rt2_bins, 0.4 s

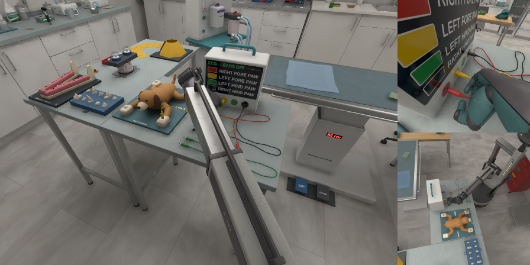R 861 83 877, 53 1 -85, -32 -92 -21, 5, tips 18 31 104, 18 65 105, 6 36 87, -8 31 79, -18 32 70. Base. Camera 38 169 1438, 74 -2 -67, -3 -100 0

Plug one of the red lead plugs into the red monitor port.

0 136 125 128 128 128 128 241 128 128 128 128 128 128 128 128 128 128 128 128 128 128 128 128 128 128
